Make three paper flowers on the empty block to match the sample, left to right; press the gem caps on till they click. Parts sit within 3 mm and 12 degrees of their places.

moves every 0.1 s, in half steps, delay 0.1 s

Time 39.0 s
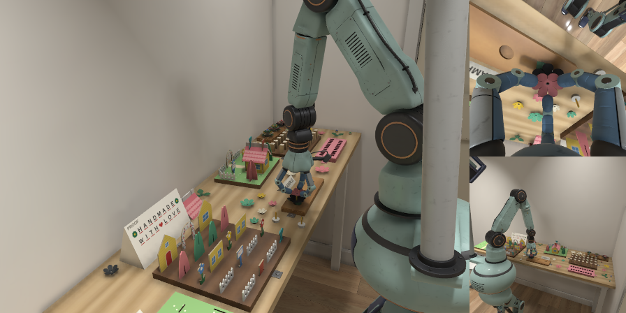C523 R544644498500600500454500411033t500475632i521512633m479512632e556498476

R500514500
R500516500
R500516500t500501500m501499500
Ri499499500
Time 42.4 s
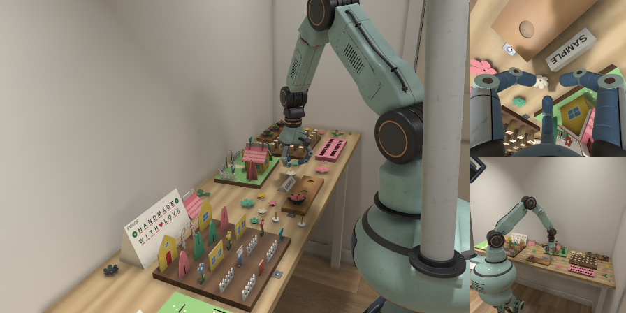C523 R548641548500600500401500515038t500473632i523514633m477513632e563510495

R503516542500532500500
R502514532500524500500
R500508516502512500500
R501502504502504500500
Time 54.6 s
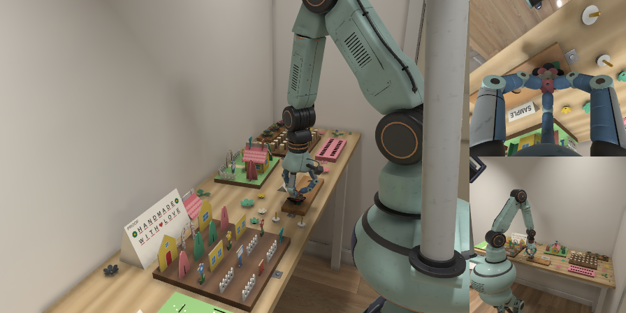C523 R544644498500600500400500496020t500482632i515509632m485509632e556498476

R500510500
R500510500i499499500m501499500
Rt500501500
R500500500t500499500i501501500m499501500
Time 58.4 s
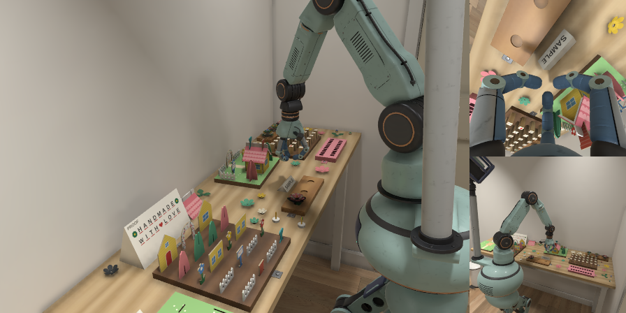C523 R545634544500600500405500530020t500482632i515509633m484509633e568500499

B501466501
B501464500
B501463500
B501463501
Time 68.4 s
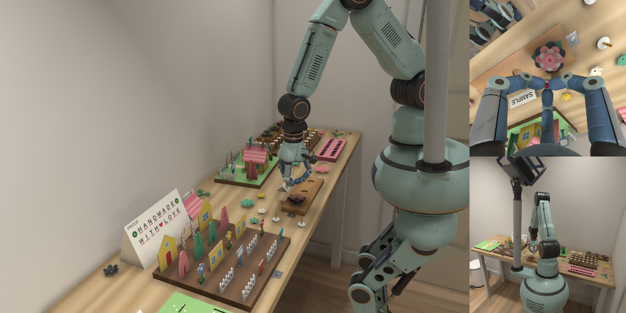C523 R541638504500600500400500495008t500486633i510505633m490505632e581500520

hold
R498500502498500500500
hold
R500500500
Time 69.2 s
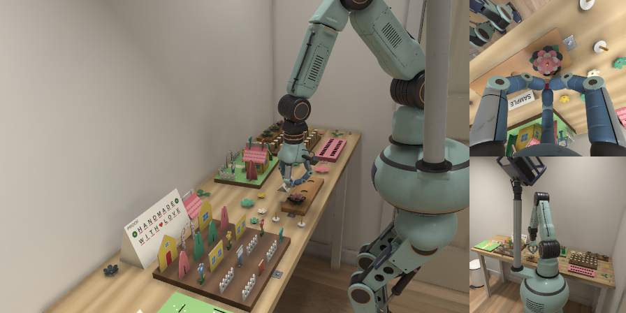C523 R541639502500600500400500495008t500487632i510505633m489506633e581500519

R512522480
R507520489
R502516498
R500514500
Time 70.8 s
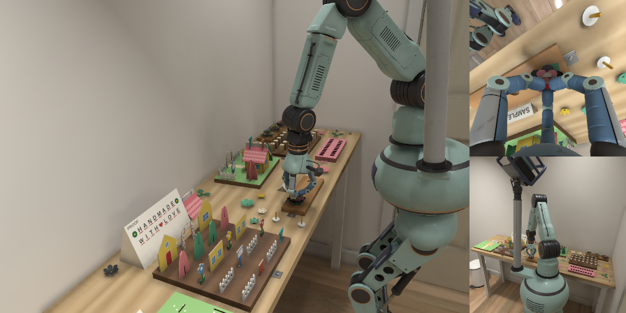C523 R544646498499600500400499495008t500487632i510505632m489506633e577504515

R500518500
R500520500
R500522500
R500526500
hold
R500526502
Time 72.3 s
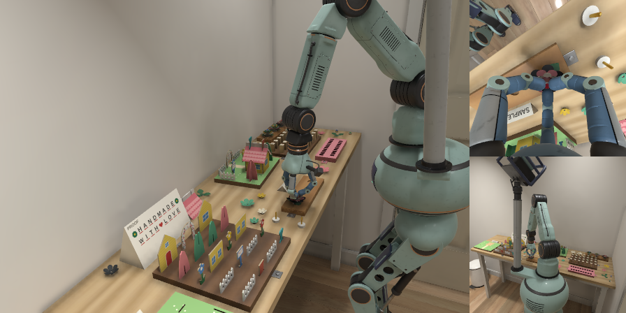C523 R543645498500600500400500495008t500487632i510505633m489506633e577504515

hold
Rt500498500i504503500m497502500
hold
Rt500500501
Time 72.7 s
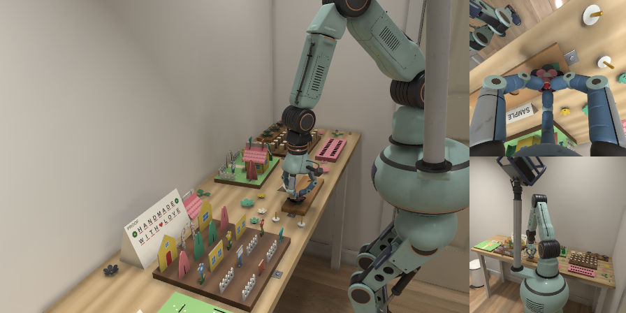C523 R543646499500600500400500495014t500484632i513507632m487508632e577504515

hold
hold
R500490498
R500480498500498500500t500494500i505503500m495503500
R493476491502492500500
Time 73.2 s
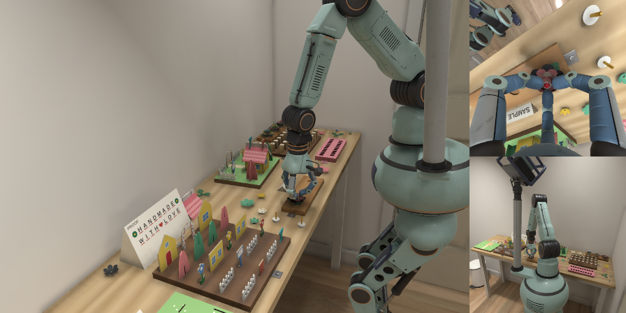C523 R543645498500600500400500495016t500484633i514508632m486508632e578504516

R484478482502484500500
R472486469500474500500
R461492461500468500500
R456500457500466500500
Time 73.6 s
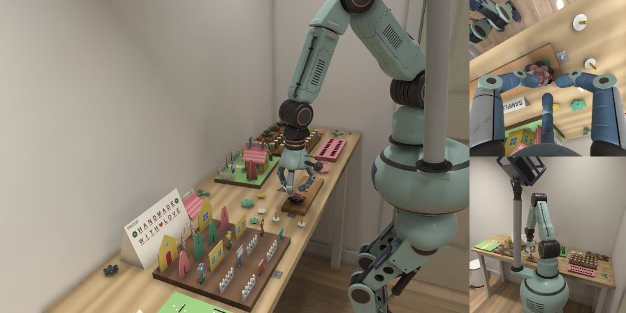C523 R540640495500600500401500483027t500478633i519510632m481511632e580502514

R458504455500466500500
R460510457500466500500
R460510459500468500500
R468510468500474500500
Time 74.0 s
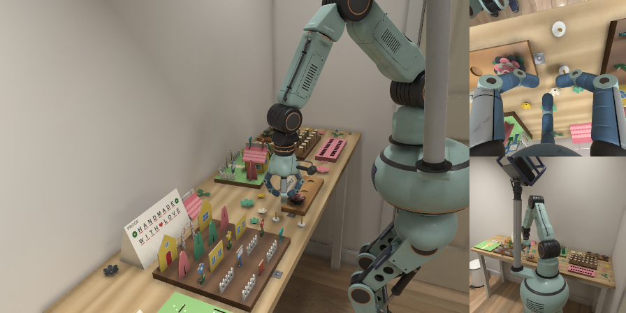C523 R531641485500600501409500458028t500478633i519511632m481511632e575508509

R479508479498482500500
R489506489
R498502496500498500500
R500500500
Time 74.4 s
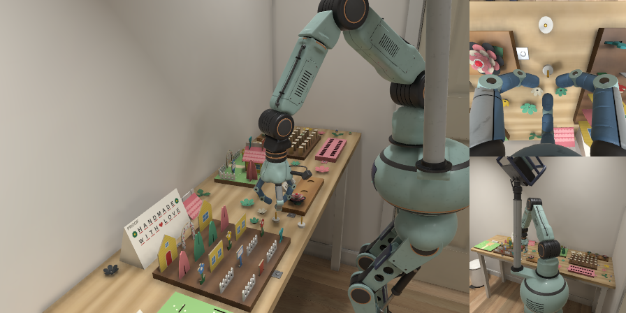C523 R525643480500600500416500446028t500478633i519511632m481511632e573512506

hold
R500502500
R500510500
R500522502
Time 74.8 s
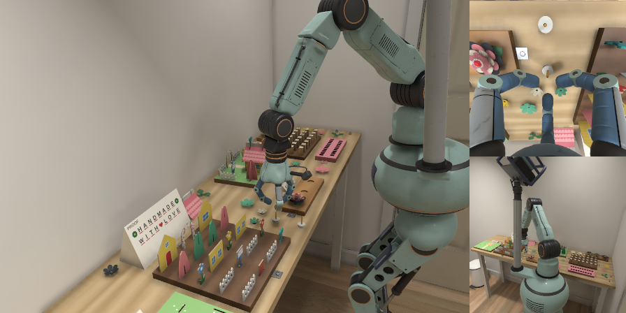C523 R525644480500600500416500446028t500478633i519511632m481511632e572512506

R500536502
R500544500
R500540500
R500532500
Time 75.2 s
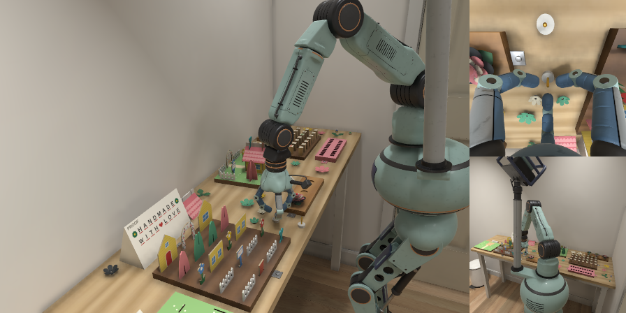C523 R526651480501600500416501446028t500478633i519511632m481511632e569516505

R500522500
R500514500t500506500i496498500m504498500
R500508500
Rt500505500i496498500m504498500
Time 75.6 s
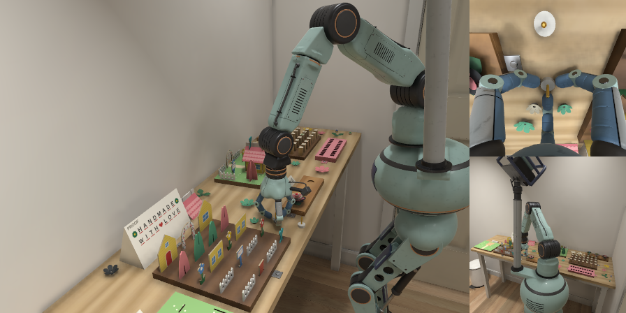C523 R525655480500600500416500446024t500481633i518510632m483510632e567520504

R500502500t500504500i496498500m504498500
Rt500503500i496498500m504498500
Rt500499500i498499500m500499500
Rt500501499i497499498m503498498
R500500500t500502498i496498497m504498497
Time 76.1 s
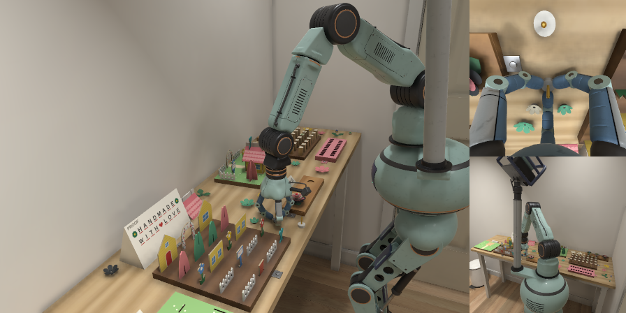C523 R525656480500600500416500446017t500484633i515508633m486509633e567520504

R500492502
R500480502500498500500i498499498
R505464507500492502500m503498498
R510452517500484500500
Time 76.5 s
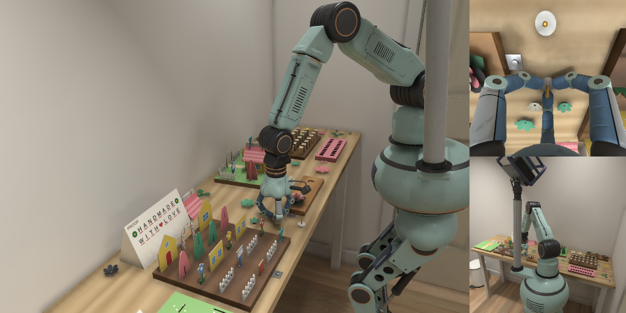C523 R525654481500600500416500445016t500484632i514508632m486508632e568519504

R521452536500478500500
R531456554500476500500
R541464571500472500500
R545476581502470498500
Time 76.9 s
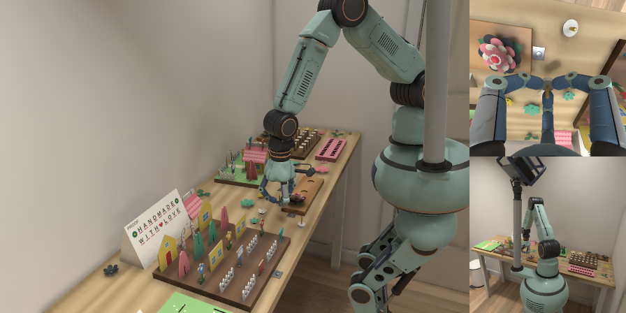C523 R530644488499600500425499433016t500484632i514508632m486508632e574509510

R547492585502470498500
R547506583500470500500
R542516573500472500500
R534522560502478500500
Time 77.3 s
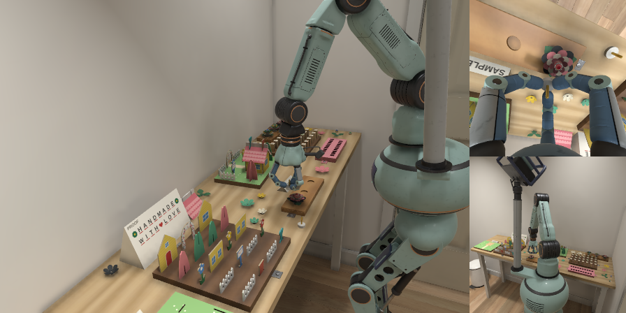C523 R540641506499600499442499418016t500484632i514508632m486508632e579502520

R524522541502484500500
R513518525502490500500
R506510511
hold
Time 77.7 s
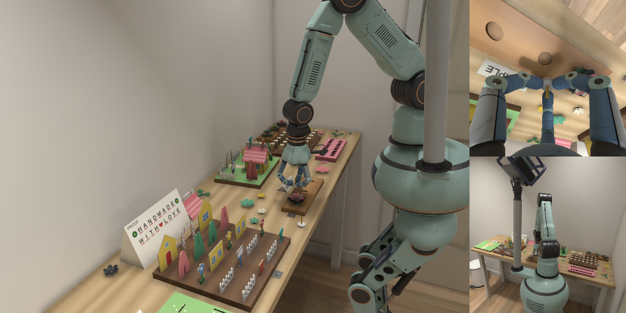C523 R546646515499600500454500411016t500484632i514508632m486508632e578502525

hold
hold
R510502501i498498499m503497498
R522504501
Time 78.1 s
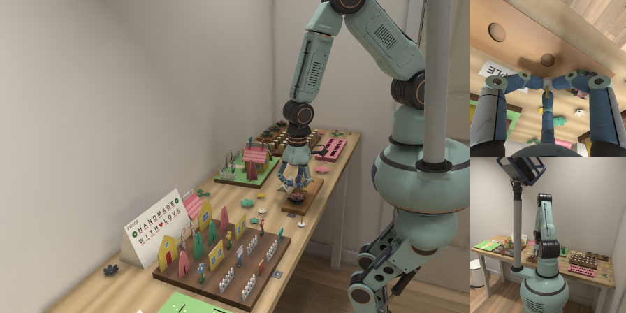C523 R546646516499600500454500411016t500484632i514508632m486508632e578503525

R529508502
R529512502
R522516501
R512516500500498498500
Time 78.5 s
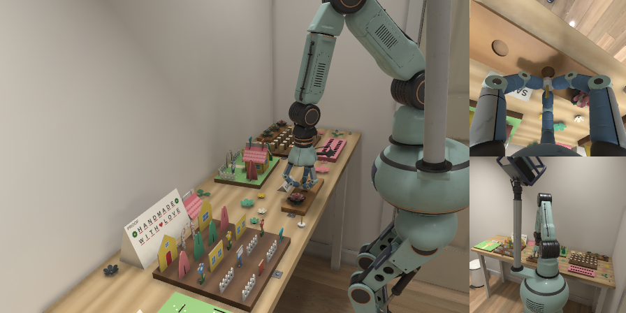C523 R552648516499600500454500411016t500484633i514508632m486508632e578502525

R504516499
R500514500500500500500
R500512500
R500510500i499499499m502498498
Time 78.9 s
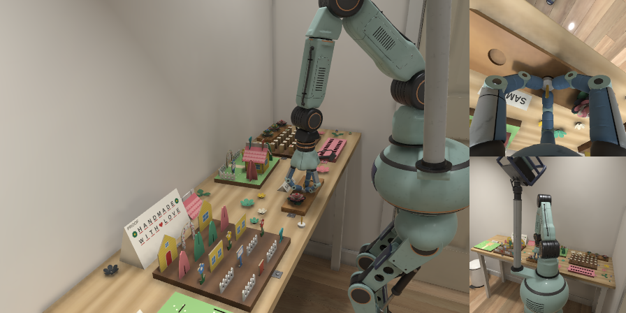C523 R553651516500600500454500411016t500484633i514508632m486508632e576505525

R500506500t500501500i500499500m501499500
Rt500499500i501501500m499501500
Rt500496500i503502500m497502500
hold
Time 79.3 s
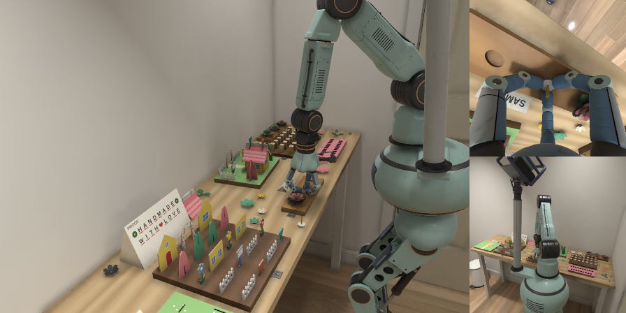C523 R553652516500600500454500411017t500483633i515508632m486508632e575506524

Rt500497500m497502500
hold
Ri501501500
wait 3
R500490500
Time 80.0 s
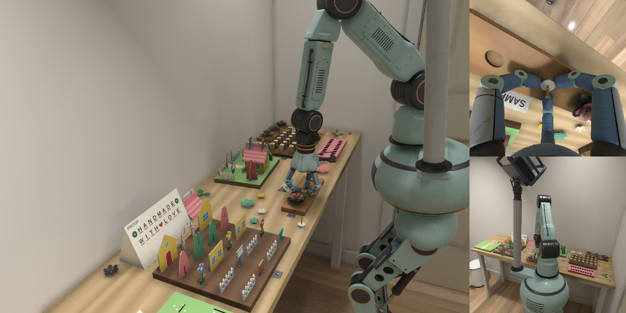C523 R553652516500600500454500411025t500480632i518510632m482510632e575506524

R500480500
R502466500
R500456502
R491454511
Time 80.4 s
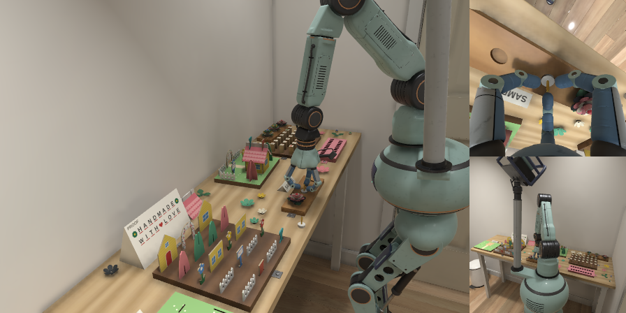C523 R553648516500600500454500411025t500480633i518510632m482510632e578502525

R479458525
R465460541
R455460556
R446462567
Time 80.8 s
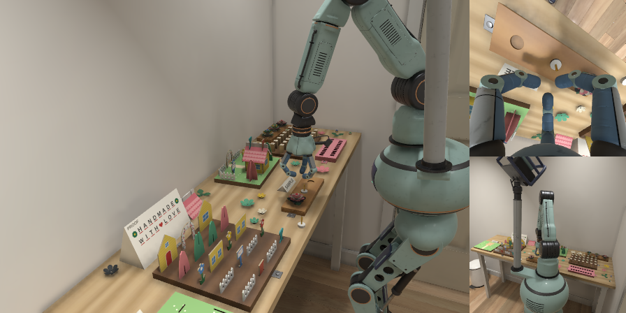C523 R549638521500600500454500411025t500480633i518510632m482510632e585497529

R443468570
R446478565
R453490557
R465500541
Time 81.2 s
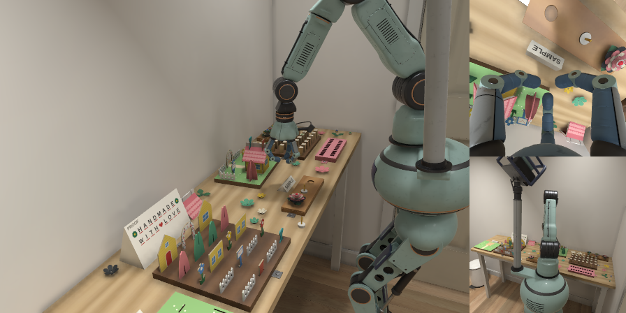C523 R537632536500600500454500411025t500480633i518510632m482510632e586496536

R477504527
R490502513
hold
R500500500
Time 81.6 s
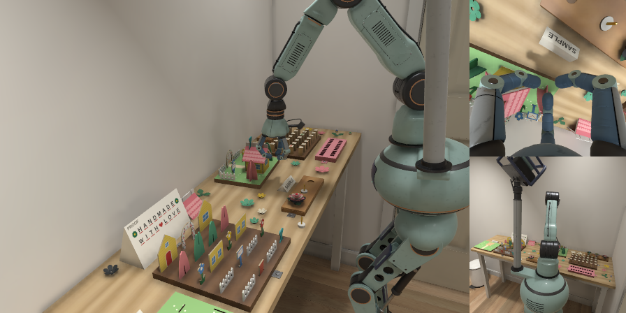C523 R532632542500600500454500411025t500480633i518510632m482510632e583499539

hold
hold
B500502500
B500506500
B499511500
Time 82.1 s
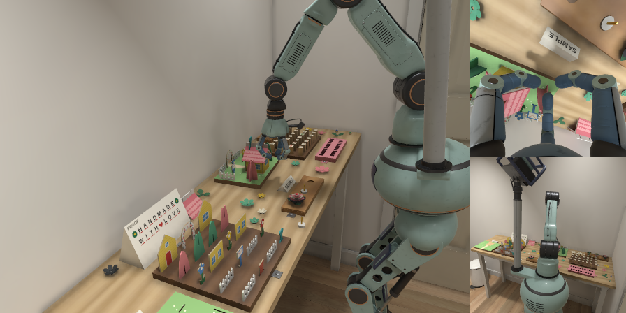C523 R532632542500600500454500411025t500480633i518510632m482510632e583499539

B498515500
B498519500
B498522500
B498526500
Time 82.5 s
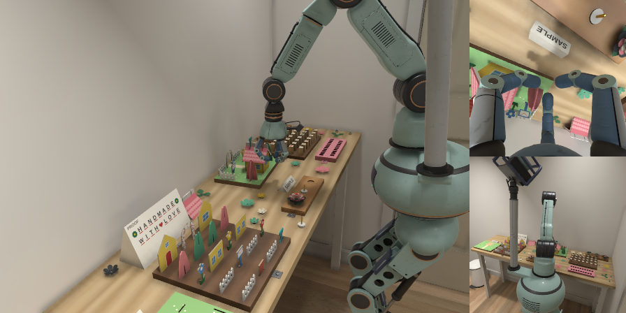C523 R529632535500600500454500411025t500480633i518510632m482510632e581499533

B498529499
B497532499
B497533500
B497536500
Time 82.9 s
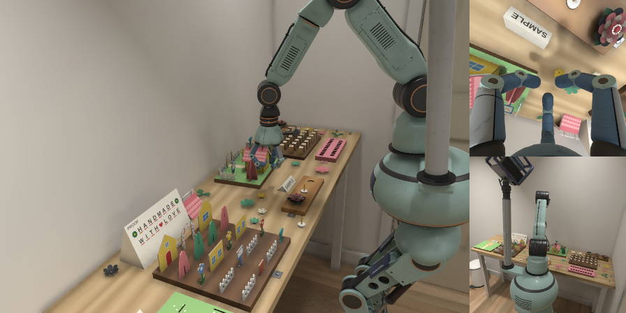C523 R524632523500600500454500411025t500480633i518510632m482510632e576499521

B497537500
B497537500
B497538500
B497537500
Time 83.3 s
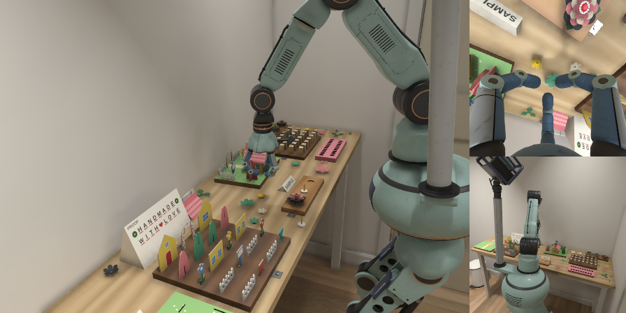C523 R518632508500600500454500411025t500480633i518510632m482510632e570499507

B496536499
B496535499
B497533500
B498532500
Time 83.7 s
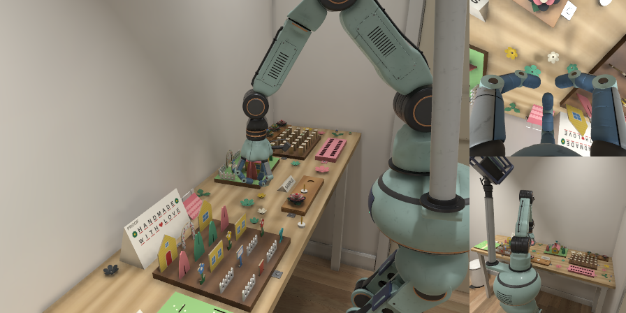C523 R512632494500600500454500411025t500480633i518510632m482510632e564499492

B498529500
B498526500
B498522500
B498518500
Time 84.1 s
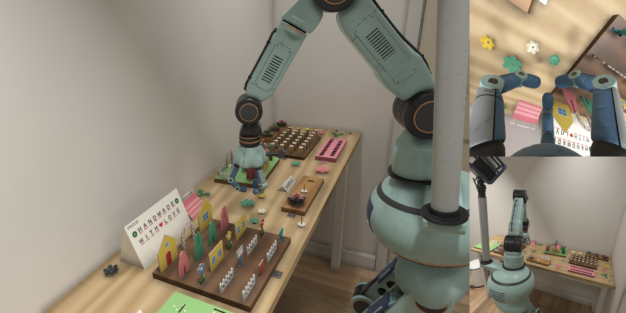C523 R507632482500600500454500411025t500480633i518510632m482510632e559499480

B499514500
B499510500
B499505500
hold
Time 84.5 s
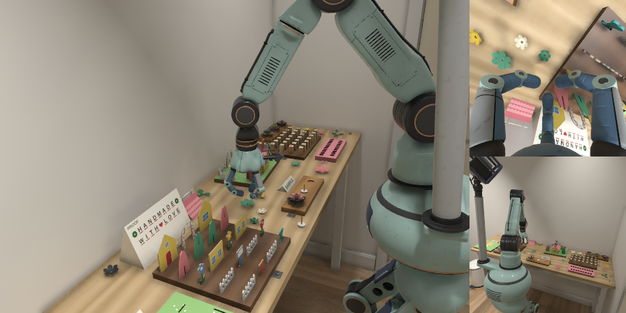C523 R505632477500600500454500411025t500480633i518510632m482510632e557499474

hold
hold
hold
hold
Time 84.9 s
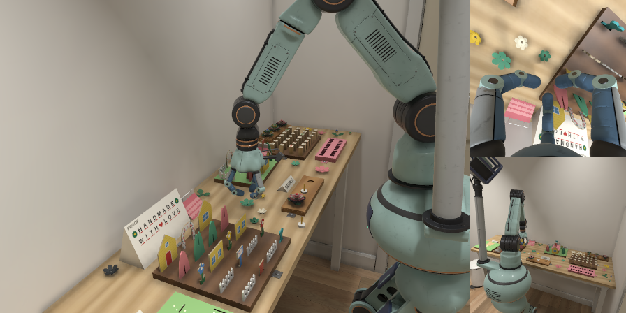C523 R505632477500600500454500411025t500480633i518510632m482510632e557499473

hold
R491500511500498500500t500504500i497499500m503498500
R479502527500496500500t500505500i496498500m504498500
R465504545498494502500t500505500m504498500
